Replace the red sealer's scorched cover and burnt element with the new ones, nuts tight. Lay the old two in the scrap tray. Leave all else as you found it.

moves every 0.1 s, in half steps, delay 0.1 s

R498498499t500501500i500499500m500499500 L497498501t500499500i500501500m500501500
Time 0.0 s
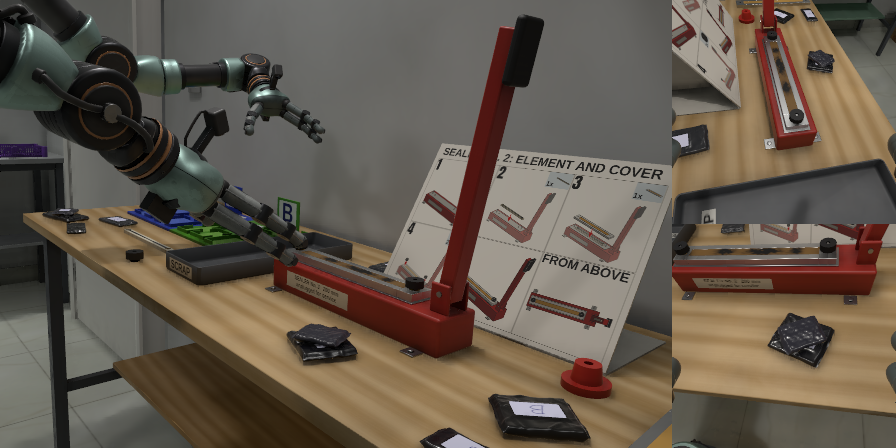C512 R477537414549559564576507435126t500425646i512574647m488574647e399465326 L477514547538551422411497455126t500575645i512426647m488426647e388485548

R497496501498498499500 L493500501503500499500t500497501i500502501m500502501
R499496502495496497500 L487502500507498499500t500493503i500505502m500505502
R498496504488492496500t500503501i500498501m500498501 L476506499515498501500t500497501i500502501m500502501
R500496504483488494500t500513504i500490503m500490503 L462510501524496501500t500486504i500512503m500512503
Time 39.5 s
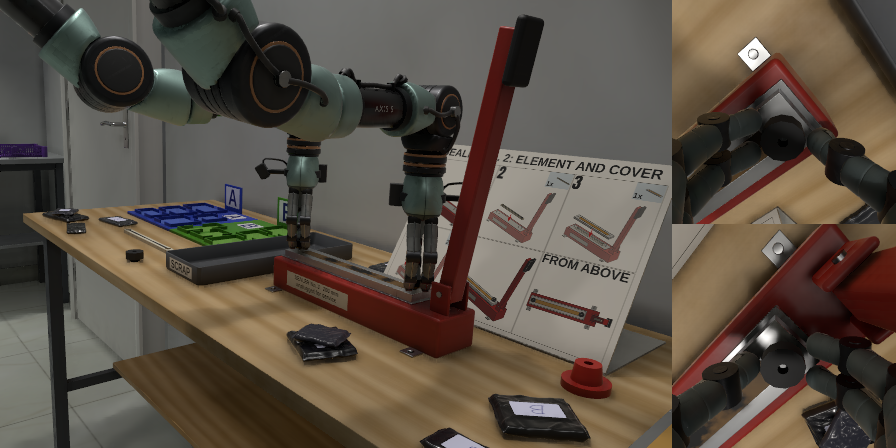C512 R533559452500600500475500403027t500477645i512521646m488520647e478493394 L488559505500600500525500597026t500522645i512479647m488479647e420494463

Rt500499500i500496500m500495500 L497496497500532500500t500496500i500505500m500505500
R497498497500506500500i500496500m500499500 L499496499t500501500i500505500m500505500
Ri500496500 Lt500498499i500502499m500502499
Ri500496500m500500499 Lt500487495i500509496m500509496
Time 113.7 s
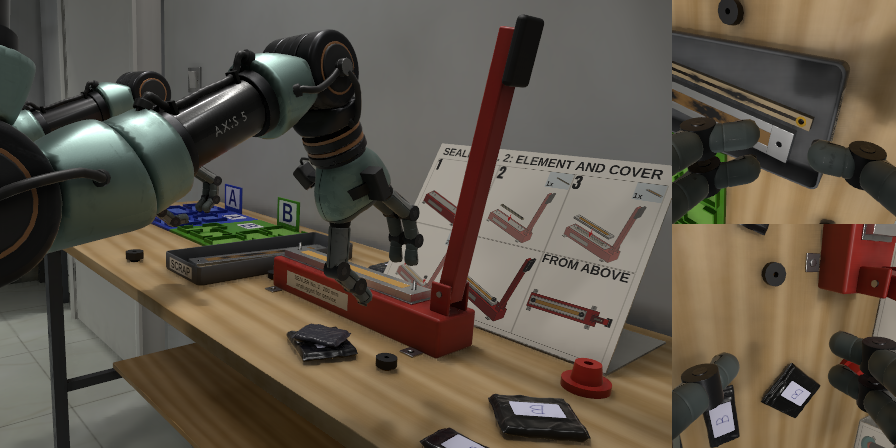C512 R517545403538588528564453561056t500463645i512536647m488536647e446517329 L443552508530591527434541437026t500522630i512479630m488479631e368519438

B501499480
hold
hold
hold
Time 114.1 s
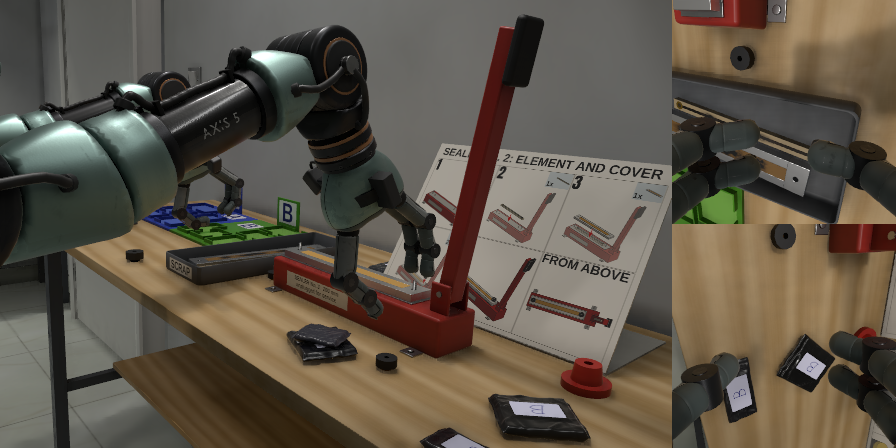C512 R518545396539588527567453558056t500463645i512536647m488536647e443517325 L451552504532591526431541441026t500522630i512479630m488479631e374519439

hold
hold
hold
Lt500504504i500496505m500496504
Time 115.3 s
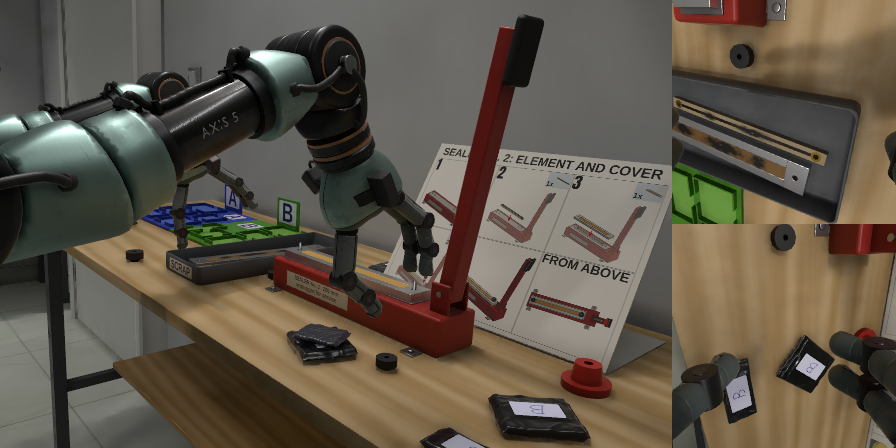C512 R518545396539588526567453558056t500463645i512536647m488536647e443517325 L451552504532591526431541441126t500574646i512427646m488427646e374519439

R497502503t500505500i500496500m500496500 Lt500494501i500504501m500503501
R500506508500500503500t500502500i500498500m500498500 Lt500498500i500502500m500502500
R504516528496500510500t500505500i500495500m500495500 L503500500t500491500i500509500m500509500
R506526549491500519500t500503500i500498500m500498500 L509502503499500501500t500490500i500511500m500511500
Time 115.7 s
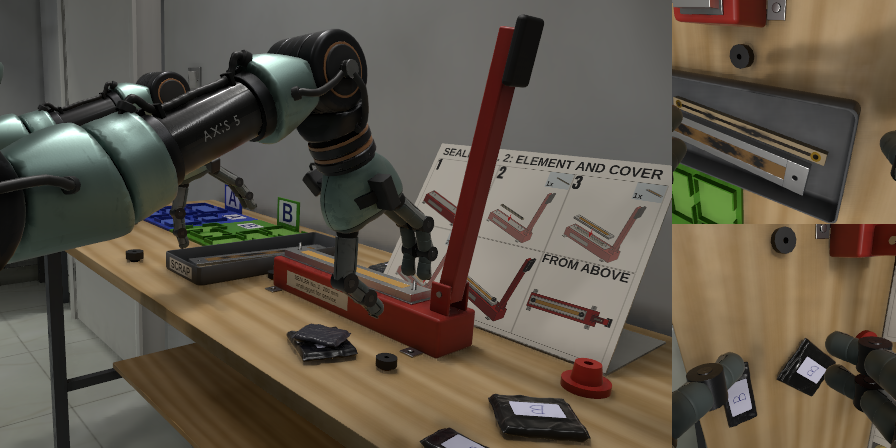C512 R519547398536590526568456558050t500466646i512533647m488533647e444518330 L451552504532591526431541441121t500570646i512431647m488431647e374519439

R508536565485500525500t500511498i500492499m500492499 L519504506496500504500t500490500i500511500m500511500
R508544570483500527500t500501500i500499500m500499500 L524504509493500507500t500493499i500511499m500511499
R507548569480500528500t500510497i500492498m500492498 L531508510490502510500t500495499i500511499m500511499
R505550562480500528500t500498501i500500501m500500501 L539512511489502512500t500495500i500511500m500511500
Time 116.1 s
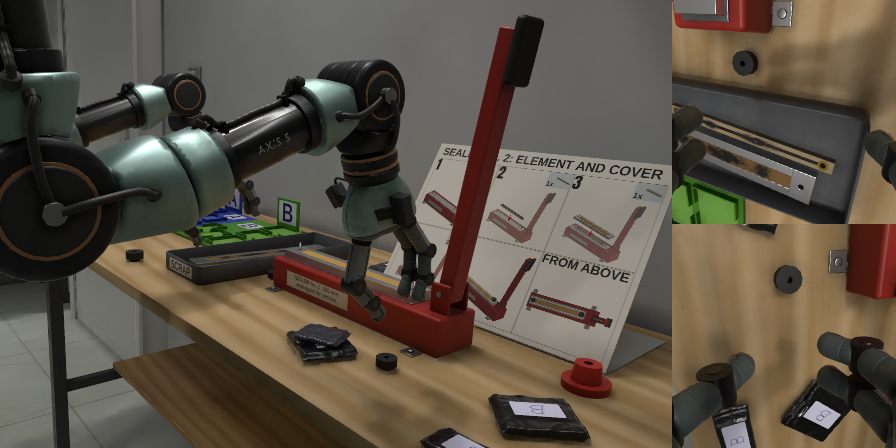C512 R520555411520597516574474562039t500473645i512529646m488529646e448519349 L455554506528593522429536439098t500559646i512444647m488444647e379519442

R502546548484500523500 L550520517488500516500t500494500i500513500m500513500
R501538534486500517500i500502501m500502501 L559528522484500520500t500492500i500513500m500513500
R499532524489500515500 L562532522482500522500t500491500i500512500m500512500
R500520514493500510500 L552532521484500520500t500491500i500512500m500512500
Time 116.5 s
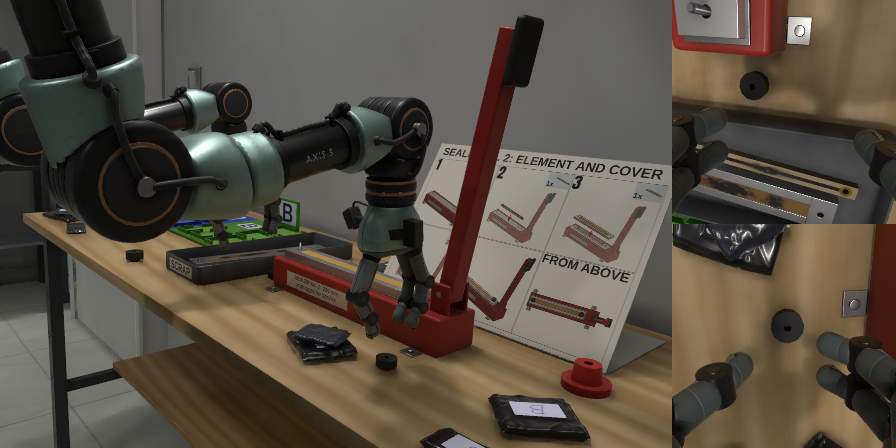C512 R521566421503600502577496564039t500472646i512528647m488528647e459515368 L468561511513599510425516436073t500550646i512461646m488460646e399511455

R499510507496500504500 L542534520486500517500t500491500i500511500m500512500
R497504503497500503500 L532530516489500515500t500491500i500505500m500505500
L522522509492500512500t500491500i500505500m500505500
L511512505496500507500t500488500
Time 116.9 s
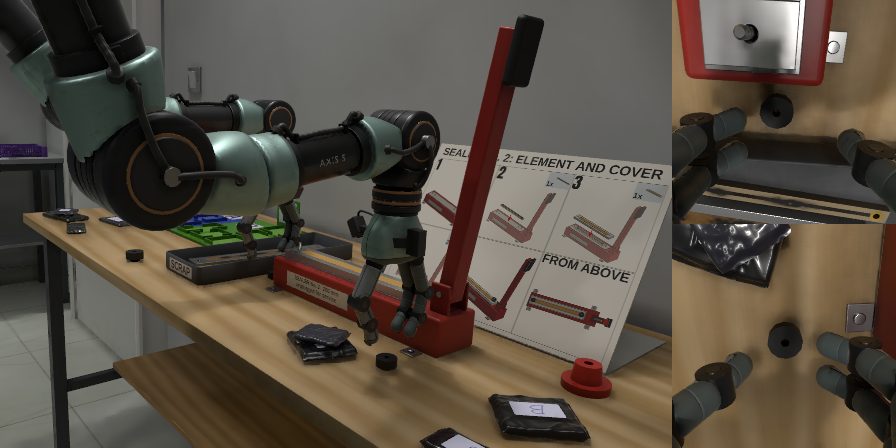C512 R521568422500600500577501564039t500471646i512528647m488528647e460514370 L475567514502600502424503436055t500541646i512469646m488469647e409502464

L503504500t500499500i500501500m500501500
Lt500495499i500505499m500506499
R499498499 Lt500496500i500501500m500501500
Lt500494499i500502500m500502500
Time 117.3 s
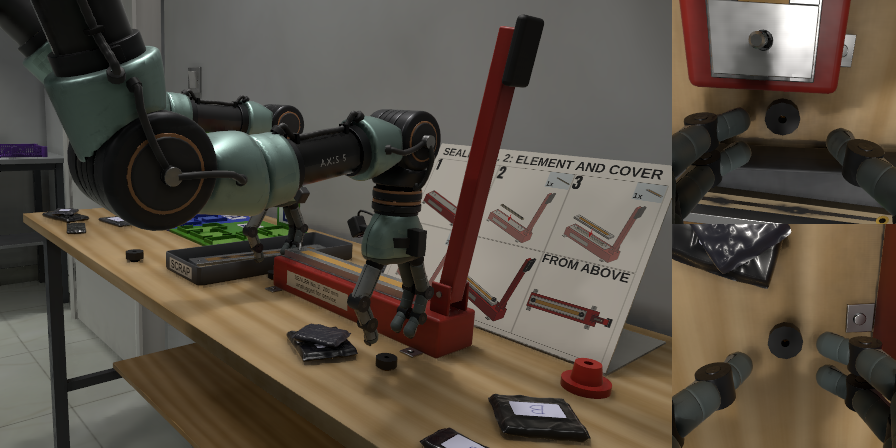C512 R521568422500600500577500564039t500471646i512528647m488528647e461514370 L476568514500600501424500436043t500533645i512473646m488474646e413498467

Lt500489498i500507499m500506499
R500504500i500499500m500499500 L499502499t500499500i500499500m500499500
R500512500 L499510499t500497500i500502500m500502500
R499522499t500502500i500498500m500498500 L499520501t500501501i500498501m500498501
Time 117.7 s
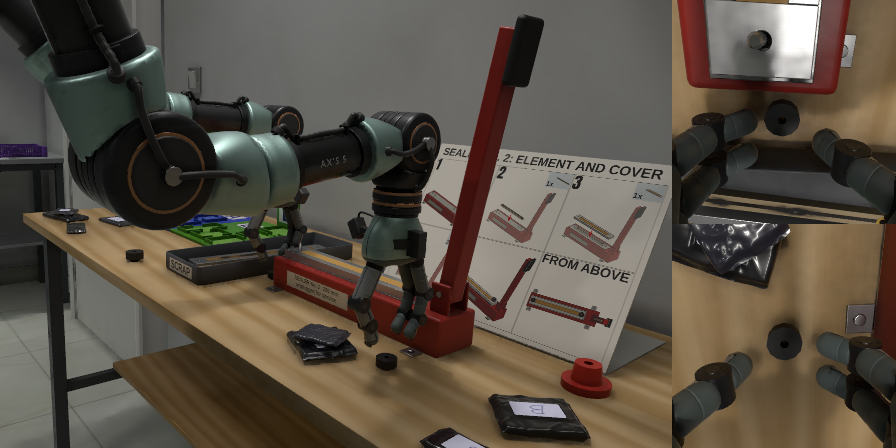C512 R521569423500600500577500564039t500471646i512528647m488528647e461514370 L476569514500600501423500436036t500528645i512475646m488475646e413498467

R500532497t500506499i500496499m500496499 L500530503
R500534497t500505500i500495500m500495500 L499534501t500496500i500504500m500504500
R499528499t500505500i500495500m500495500 L499528499i500505500m500505500
R499520499t500504500i500496500m500496500 L499516499t500496500i500505500m500505500
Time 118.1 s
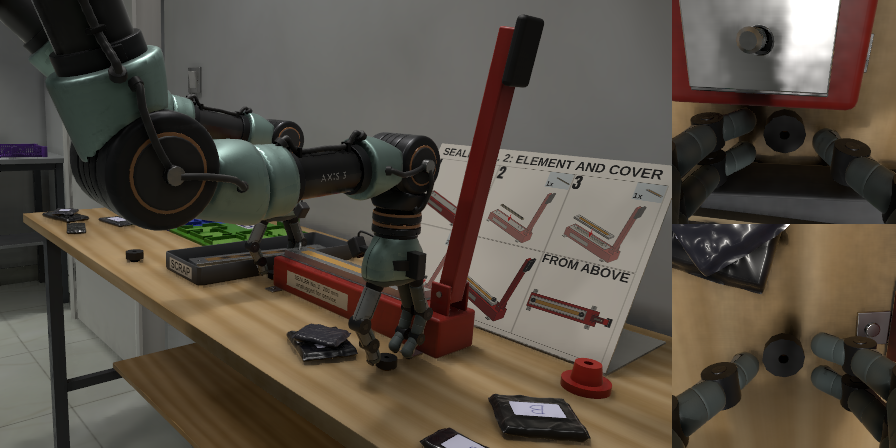C512 R521576422500600500577501564031t500476645i512524646m488524646e461514370 L476576515500600501423500436033t500526645i512476647m488476647e414496469

Rt500505500i500495500m500495500 L497506497t500496500i500505500m500505500
Rt500505500i500495500m500495500 Lt500496500i500505500m500505500
Rt500505500 Lt500496500i500505500m500505500
Rt500499500i500495500m500495500 Lt500496500i500505500m500505500
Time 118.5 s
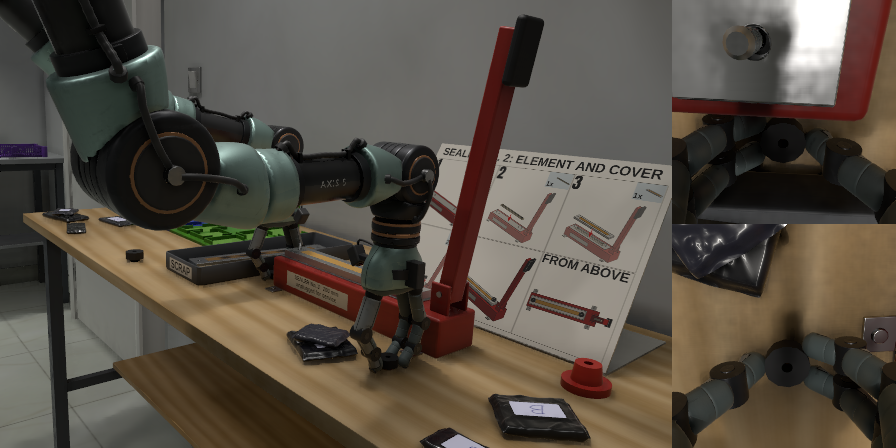C512 R521578422500600500577500564021t500481646i512519647m488519647e461514370 L476577515500600501423500436021t500521645i512482647m488482647e415495469

Rt500502499i500498499m500498499 Lt500501500i500505500m500505500
Rt500507497i500495498m500495498 Lt500498499i500502499m500502499
Rt500513495i500494497m500494497 Lt500493498i500504498m500504498
Rt500513495i500493497m500493497 Lt500487496i500506497m500506497
R499496499i500492498m500492498 L499494499i500507497m500507497
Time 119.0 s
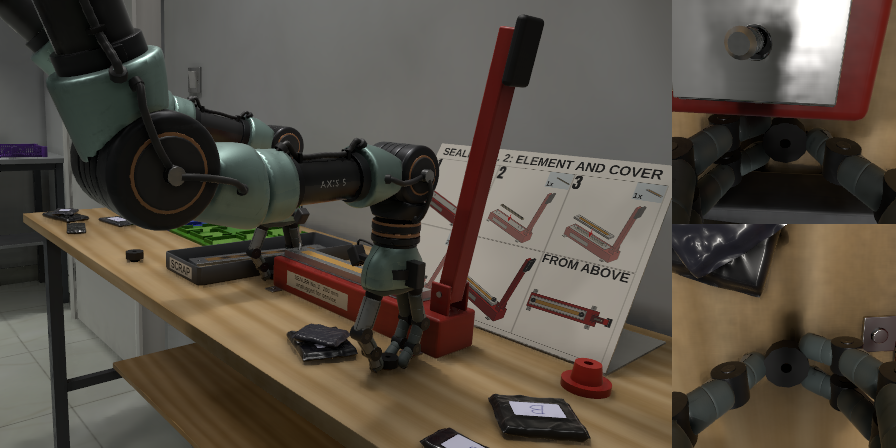C512 R521578422500600500577500564019t500482645i512517646m488518646e461514370 L476577515500600501423500436020t500521645i512484647m488484647e415495469

R499490499t500510496 L499488499t500488496i500509497m500509497
R499484499 L499484499
R499484499t500510497i500491497m500491497 L497484497
R500484500501498499500 L497482497
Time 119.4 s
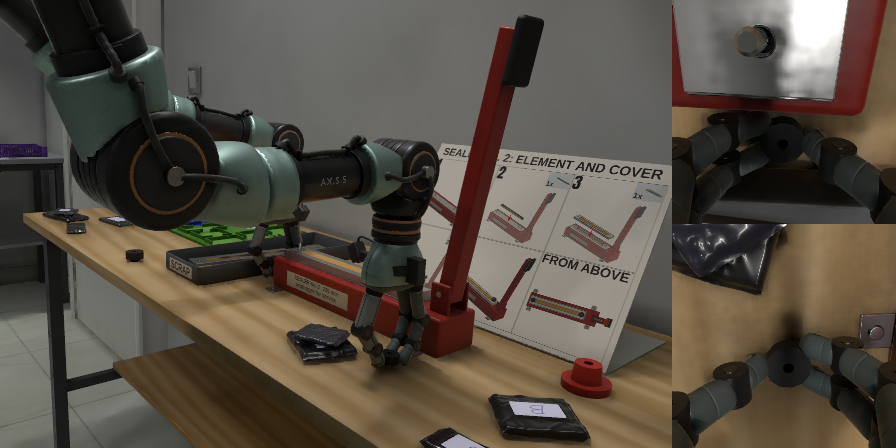C512 R521576422500600500577500564018t500483644i512518647m488518647e461514370 L477576515500600501423500436017t500519645i512484646m488484646e414496469

R503482503504494498500 L497480500500496497500
R504476507507490498500 L500472500503490494500
R509464514510482498500 L500462500503480491500
R511450524511474497500 L504450496504474490500
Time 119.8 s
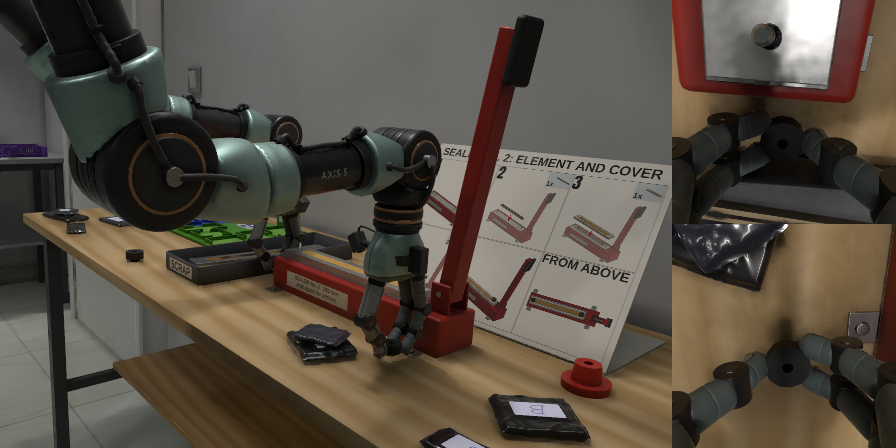C512 R522572423501600503574498567018t500483645i512517646m488517646e461514369 L477572515502600501426502433017t500519645i512484646m488484646e412498467

R511442535511468497500 L507444493504468490500
R509440546510464495500 L515444487501464493500
R509440555504464496500 L522448482498464496500
R511440562498462496500 L526448478496464499500
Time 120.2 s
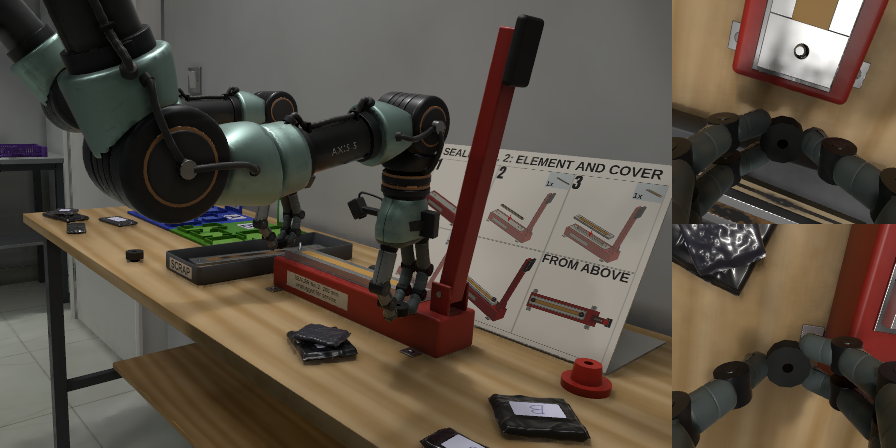C512 R525560432502599511554490583018t500483645i512517646m488517646e464511375 L479560513508600505446509416017t500519645i512484646m488484646e411501462

R516442565494462497500 L526448475494464503500
R520448563490466499500 L529450472495466506500
R526456557487470499500 L526454472495470509500
R524464547489476500500 L520460475493476510500
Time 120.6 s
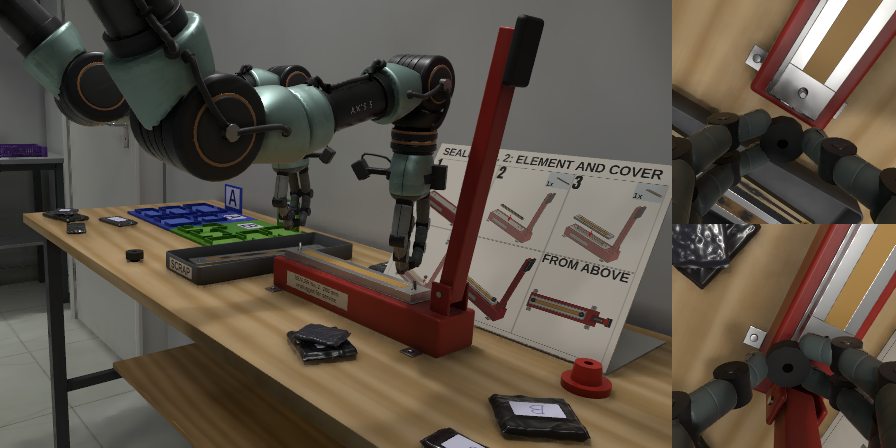C512 R529548446501600506530494595018t500483645i512517646m488517646e473500390 L486549508505600503470504405017t500519645i512484646m488484646e418496461

R519476529492486500500 L512470481495484509500
R509486514494472500500 L505482489496470504500
R502492504499432499500 L500492494499432501500
R497496500501400499500 L497496497500402500500
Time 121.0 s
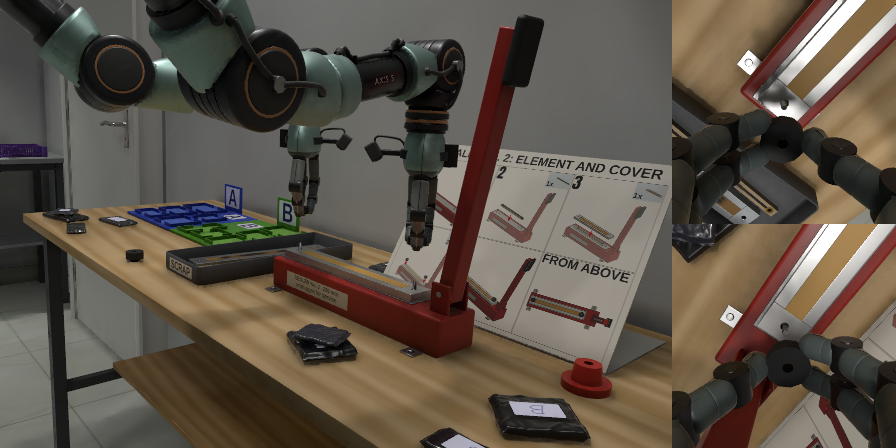C512 R533545452500600500515500599018t500483645i512517646m488517646e477494394 L488544505500600500485500401017t500519645i512484646m488484646e421493461

R499498499500392500500 L497498497500392500500
R499498499500388500500 L499498499500388500500
R499498499500386500500 L500498500500386500500
R497500497500388500500 L499498499500388500500
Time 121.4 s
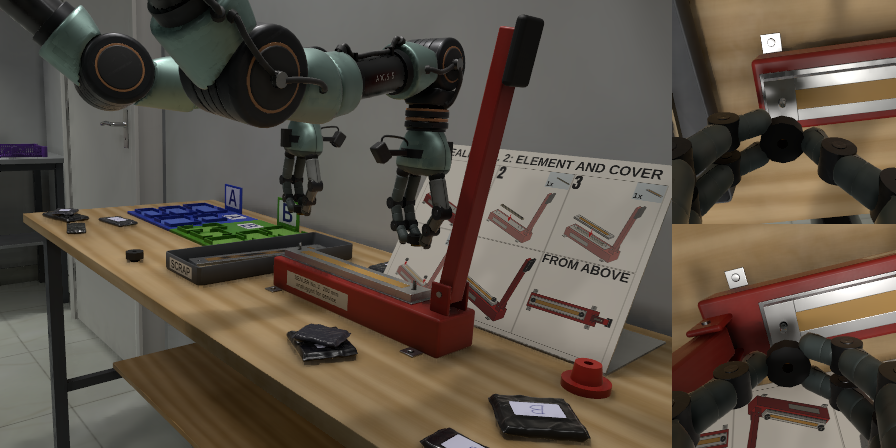C512 R533544452500600500441500581018t500483645i512517646m488517646e478493395 L488544505500600500559500419017t500519645i512484646m488484646e422493462

R499498499500388500500 L496498499500386500500
R499498499500388500500 L496498499500388500500
R499496499501386499500 L499498499501388501500
R497498497501410499500 L499498499501410501500
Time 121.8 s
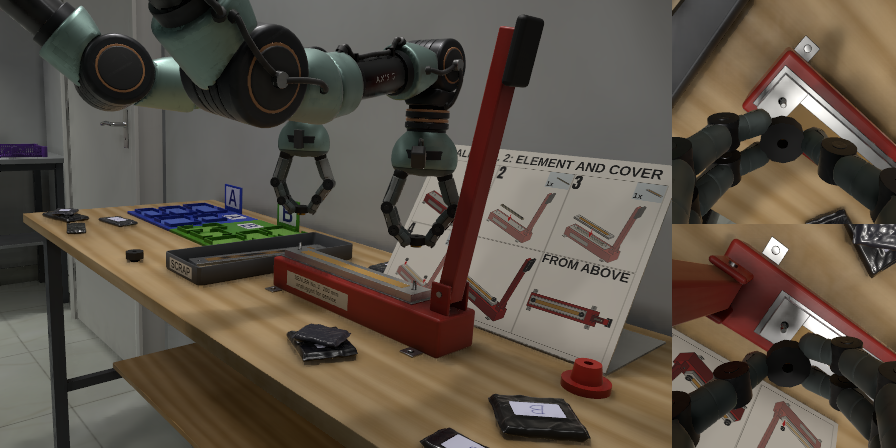C512 R533544452500600500400500500018t500483645i512517646m488517646e478493395 L488544505500600499600500499017t500519645i512484646m488484646e422493462

R497498497500452500500 L499496499500452500500
hold
hold
hold
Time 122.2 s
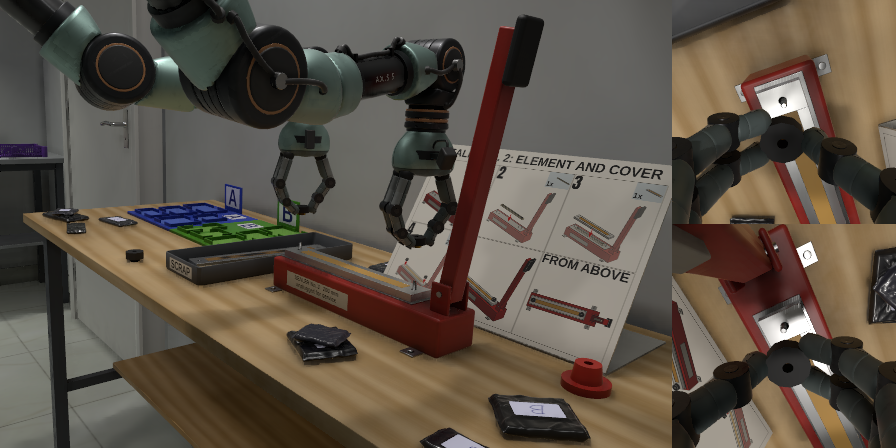C512 R533544452500600500405500469018t500483645i512517646m488517646e478493395 L488544505500600499595501530017t500519645i512484646m488484646e422492462

L497498497
R499500499 L497500497
R500510497 L499510499
R501522499 L499522499
R501538499 L497538500
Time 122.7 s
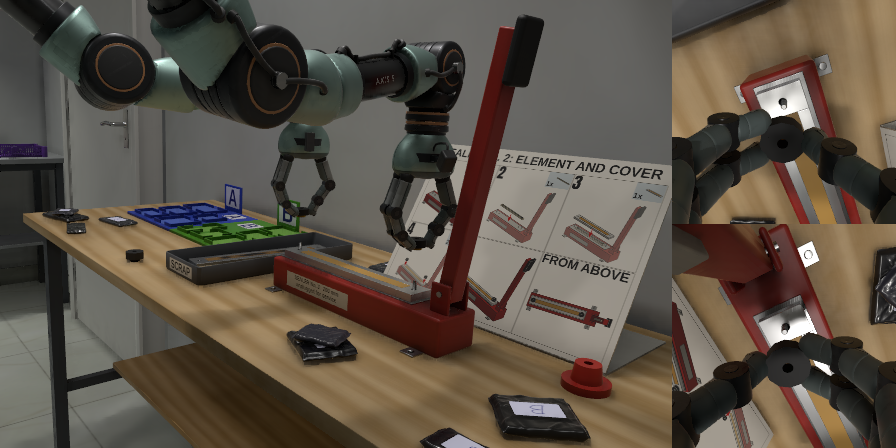C512 R533547452500600500405500470018t500483645i512517646m488517646e478493394 L488547505500600500595501530017t500519645i512484646m488484646e422493462

R501546499 L497548500
R500540497 L497540500
R499524499 L499524499501498499500
R497508497 L497510497
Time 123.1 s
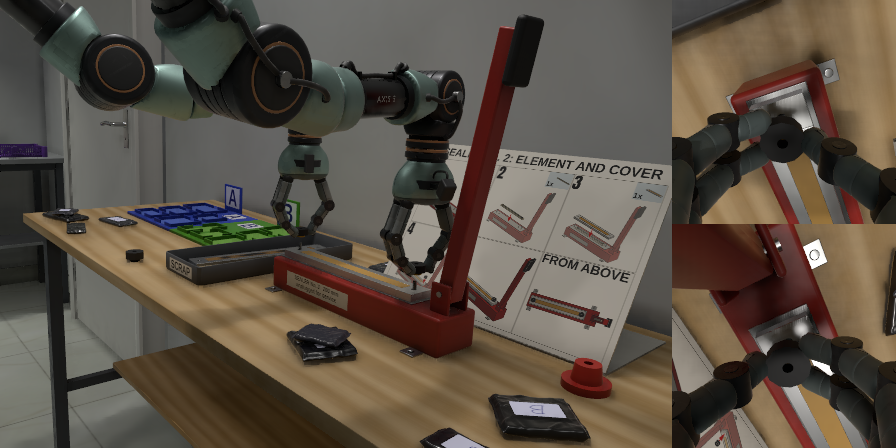C512 R533555452500600500405500470018t500483645i512517646m488517646e479493394 L488555505499600499595501530017t500519645i512484646m488484646e421493463

R497500497
R497498497
hold
hold
hold
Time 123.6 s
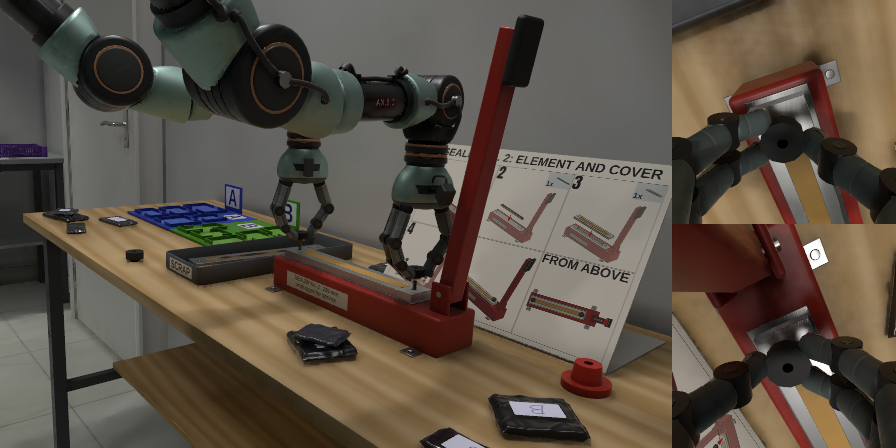C512 R533556452500600500405500470018t500483645i512517646m488517646e479493394 L488556505500600500595500531017t500519645i512484646m488484646e421493462

R499498499 L499500499
R499500499 L499502499
R497502497 L496502499
R497504497 L496504499
R499506499 L497506497
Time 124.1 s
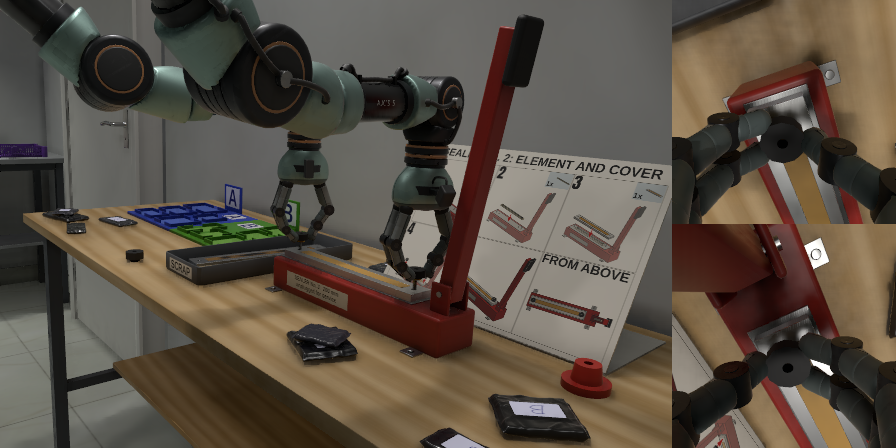C512 R533557452500600500405500470018t500483645i512517646m488517646e479493394 L488557505500600500595500531017t500519645i512484646m488484646e421493462

R499508499 L499508499
R497510497 L499510499
R497510497 L499510499
hold
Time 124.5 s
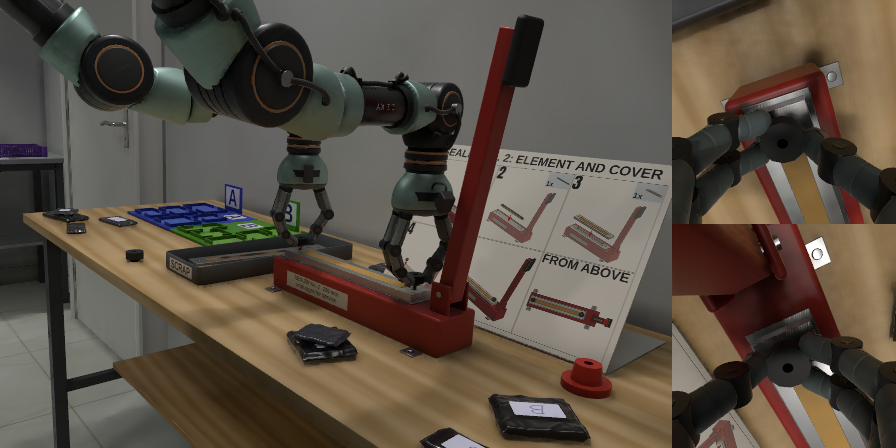C512 R533559452500600500405500470018t500483645i512517646m488517646e479493394 L488559505500600500595500531017t500519645i512484646m488484646e421493463

hold
R499500499500546500500t500513494i500490496m500490496 L496500499500546500500t500486494i500510496m500511496
R500500497500592500500t500521490i500484493m500484493 L497500497500594500500t500478489i500517493m500517493
R497500497500610500500t500524488i500481492m500481492 L497502497500612500500t500475487i500519492m500519492
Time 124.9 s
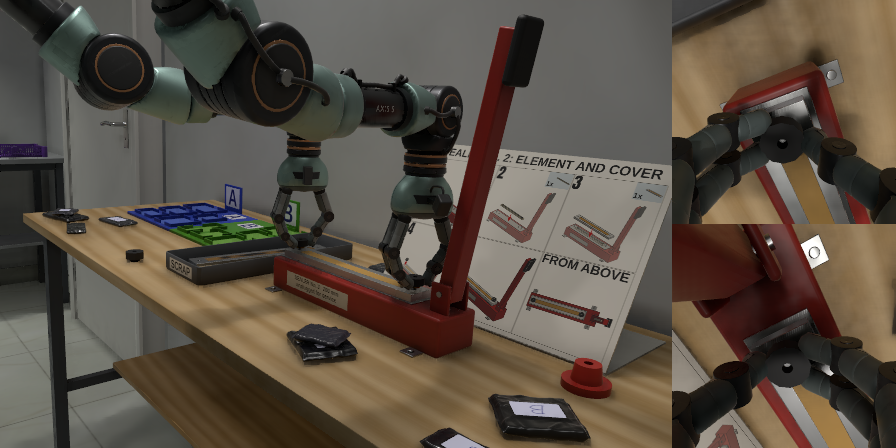C512 R533560452500600500400500492017t500483645i512517646m488517646e479493394 L488559505500600500600500508017t500518645i512484646m488484646e421493463

R497498497500612500500 L497500497500612500500m500519492
R497498497500612500500i500481492 L496500499500612500500
R497498497500614500500 L496500499500614500500
R496498499500612500500 L496500499500612500500
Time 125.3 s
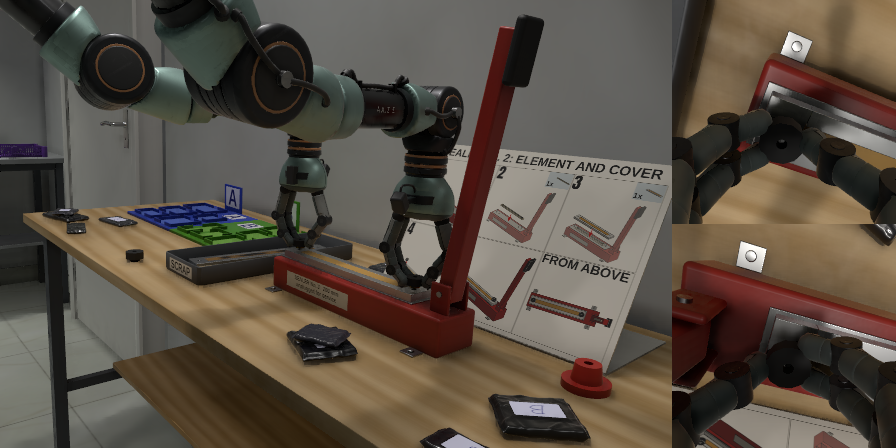C512 R533560452500600500420500560016t500484645i512517646m488517646e479493394 L488559505500600500580500440016t500517644i512485646m488485646e421493463

R496498499500612500500 L497500500500612500500
R496498499500614500500 L497500500500614500500
R497498500500614500500 L497500500499614499500
R496498502500614500500 L497500500499614499500
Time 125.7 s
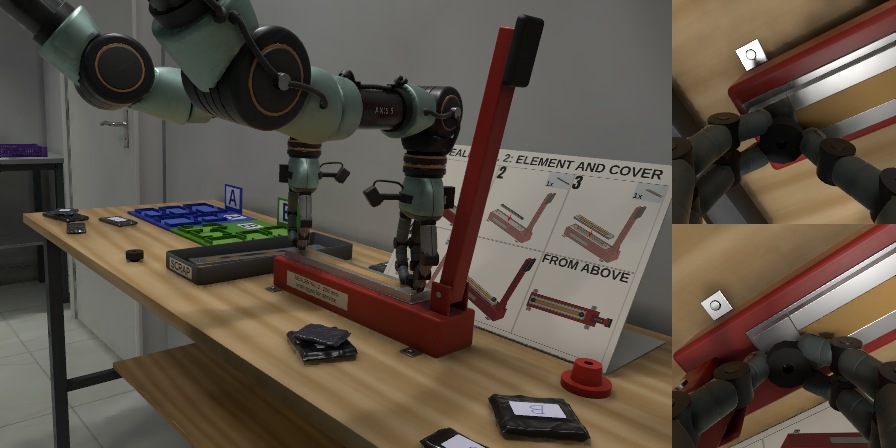C512 R533560451500600500491500600016t500484645i512516646m488517646e478494393 L488560505499600500509500400016t500517644i512485646m488485646e421493463

R496498502500612500500 L497500500500612500500
R497498500500612500500 L497500500500612500500
R499498501500614500500 L497500500499614499500
R499498501500614500500 L497500500499614499500
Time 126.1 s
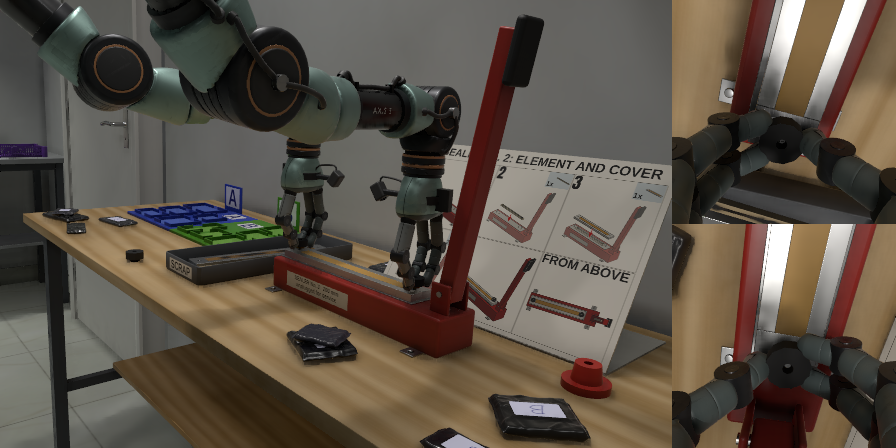C512 R532560452500600500576500565016t500484645i512516646m488517646e478494393 L488560505500600500424500435016t500517644i512485646m488485646e421493463

R499498501500612500500 L497500500500610500500
R499498501500612500500 L499500499500612500500
R499498501500612500500 L499500499500612500500
R500500500500614500500 L499500499500614500500
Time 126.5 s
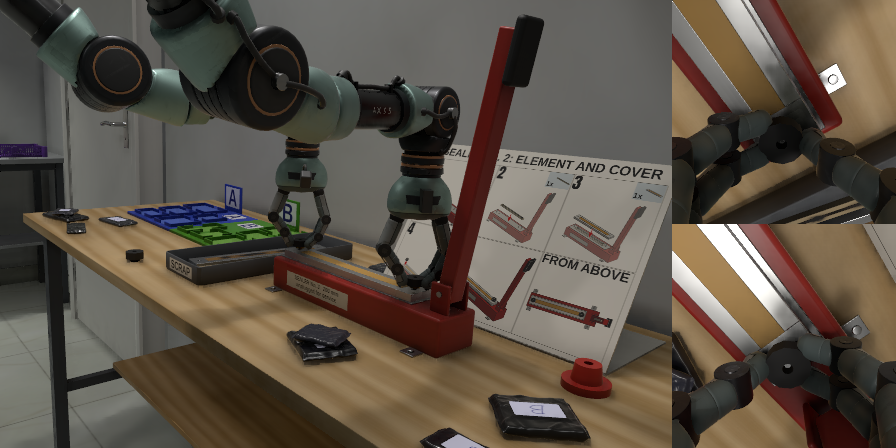C512 R532560452500600500600500499016t500484645i512516646m488517646e478494394 L488560505500600500400500501016t500517644i512485646m488485646e420493463

R500500500500612500500 L499500499500614500500
R500498500500614500500 L499500499500614500500
R500498500500612500500 L499500499500612500500
R501500499500612500500 L499500499500612500500
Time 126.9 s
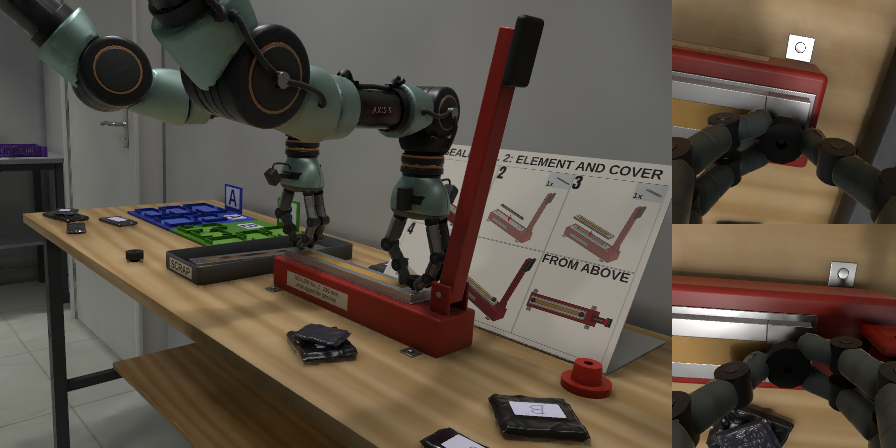C512 R532560453500600500558500418016t500484645i512516646m488517646e478493394 L488560505500600500442500582016t500517644i512484646m488485646e420493463

R501500499500614500500 L499500499500614500500
R501498499500614500500 L500500497500614500500
R500498497500608500500 L498500496500608500500
R500500497500574500500 L497500497501574499500
